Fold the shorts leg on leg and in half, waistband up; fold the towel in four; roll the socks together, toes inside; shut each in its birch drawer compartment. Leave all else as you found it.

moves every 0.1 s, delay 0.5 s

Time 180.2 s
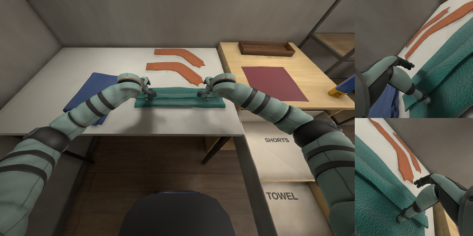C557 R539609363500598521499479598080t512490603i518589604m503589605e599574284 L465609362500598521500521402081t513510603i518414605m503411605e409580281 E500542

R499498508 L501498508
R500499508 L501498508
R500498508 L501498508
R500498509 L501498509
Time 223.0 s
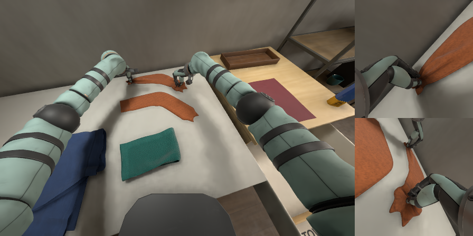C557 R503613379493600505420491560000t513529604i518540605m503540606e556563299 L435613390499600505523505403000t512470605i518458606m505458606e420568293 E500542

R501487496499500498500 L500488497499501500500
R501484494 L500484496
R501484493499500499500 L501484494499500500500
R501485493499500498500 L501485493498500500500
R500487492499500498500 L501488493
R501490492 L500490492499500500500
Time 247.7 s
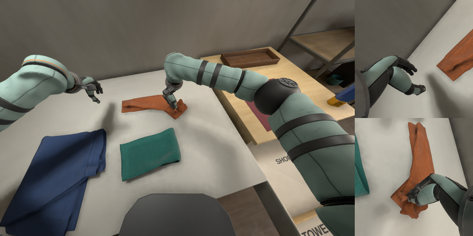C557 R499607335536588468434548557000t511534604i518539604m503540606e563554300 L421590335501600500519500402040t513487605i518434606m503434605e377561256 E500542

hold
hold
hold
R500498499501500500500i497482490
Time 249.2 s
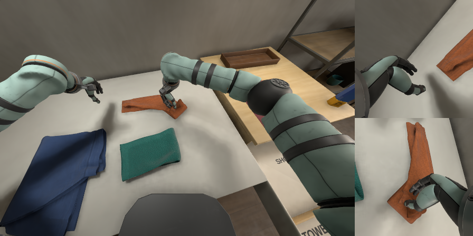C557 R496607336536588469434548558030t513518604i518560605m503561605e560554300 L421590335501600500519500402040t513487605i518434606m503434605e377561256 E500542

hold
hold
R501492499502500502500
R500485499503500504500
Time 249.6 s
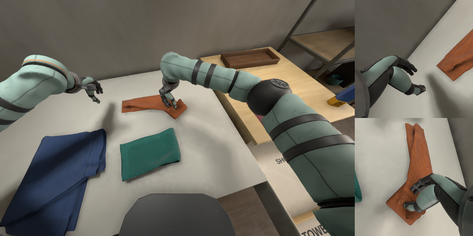C557 R496607337535589470433547558031t513518604i518561605m503561605e561554300 L421590335501600500519500402040t513487605i518434606m503434605e377561256 E500542

R501482499504500505500
R501482498505500505500
R502484498505500506500
R502486498505499506500
R505486496505499507500
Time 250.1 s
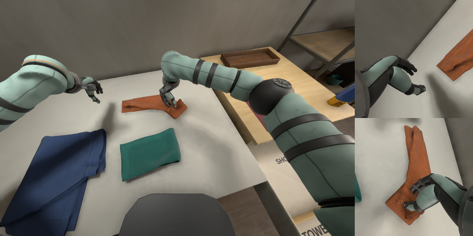C557 R496605337533590472432543559030t513518604i518561605m503561605e563553301 L421590335501600500519500402040t513487605i518434606m503434605e378561256 E500542

R507486494505499507500
R510488491506499507500
R512488489506498507500
R514489488505498507500
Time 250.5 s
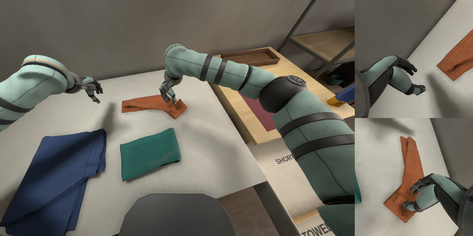C557 R496598337525595479428533562030t513518604i518561605m503561605e569552300 L421590335501600500519500402040t513487605i518434606m503434605e377561256 E500542

R515491487505499507500
R516493486505499506500
R517494485504499506500
R517496485504499506500
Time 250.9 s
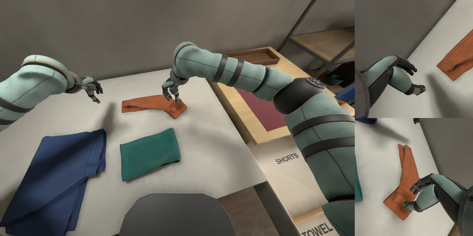C557 R499593334515598489424519562030t513518604i518561605m503561605e579553299 L421590335501600500519500402040t513487605i518434606m503434605e377561256 E500542

R515497486504499505500
R510498491
R504498497
hold
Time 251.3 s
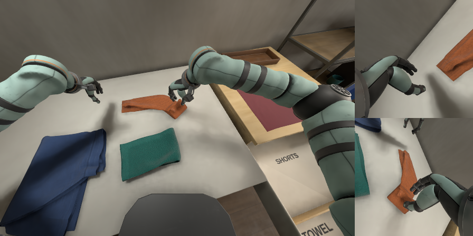C557 R505590329505600497422506562030t513518604i518561605m503561605e592555294 L421590335501600500519500402040t513487605i518434606m503434605e377561256 E500542

hold
hold
hold
R498502501501500502500t500499500i500501500m500501500
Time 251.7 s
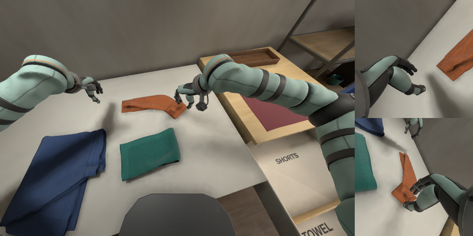C557 R509590325500600500421500562030t513518604i518561605m503561605e598556291 L421590336500600500519500402040t513487605i518434606m503434605e377561257 E500542

R496506503502500503500
R495508504502501503500
R495508504502501502500t500499500
R496508503503501503500
R496509503503501503500
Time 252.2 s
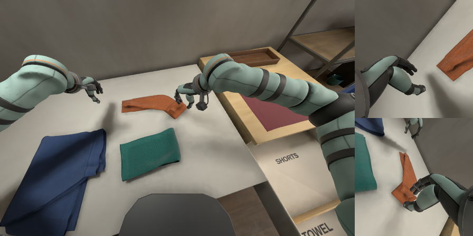C557 R509590325500600500421500562030t513518604i518561605m503561605e598557291 L421590336501600500519500402040t513487605i518434606m503434605e377561257 E500542

R496510503503501503500
R496511502503501504500
R497511502503501504500
R498511501503501503500
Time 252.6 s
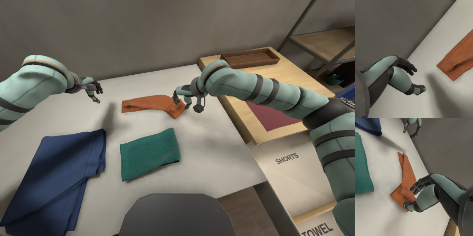C557 R507594328496600503422495562032t513517604i518562605m503562605e597562290 L421590336501600500519500402040t513487605i518434606m503434605e377561256 E500542

R499511500503502503500
R500511499503501504500
R501511499502500503500
R501511499502500503500
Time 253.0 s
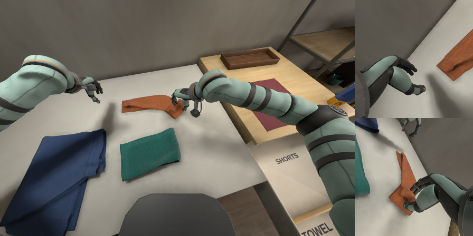C557 R504599329491599508423488563032t513517604i518562605m503562605e596568289 L421590336501600500519500402040t513487605i518434606m503434605e377561256 E500542

R500510499503500503500
R500510499503500503500
R501509499502500502500
R502508499502501502500
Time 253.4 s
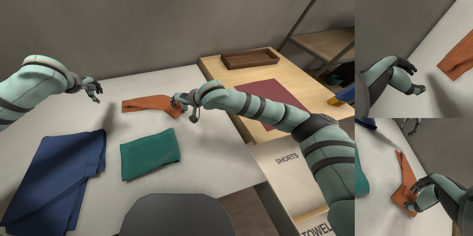C557 R504605330486598512425482564032t513517604i518562605m503562605e597573286 L421590336501600500519500402040t513487605i518434606m503434605e377561256 E500542

R501505499
hold
R501499499
hold
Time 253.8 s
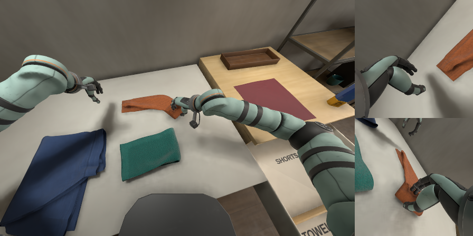C557 R503610330482597515426477563032t513517604i518562605m503562605e598579283 L421590336501600500519500402040t513487605i518434606m503434605e377561257 E500542

hold
R500499499501500502500t500503500i500497500m500497500
R500499500502500503500t500505500i500495500m500495500
R500499500503500504500i500495500m500495500
R500500500504500504500t500504500i500495500m500495500
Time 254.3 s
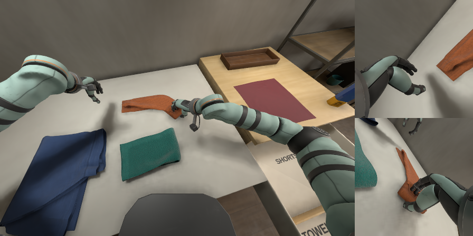C557 R504612330481597517427475563032t513517604i518562605m503562605e598580282 L421590336501600500519500402040t513487605i518434606m503434605e377561257 E500542

R499500500504500505500t500504500i500495500m500495500
R499500500505500506500t500504500i500494500m500495500
R500499500506500507500t500504500i500494500m500494500
R500500499506500507500t500504500i500494500m500494500
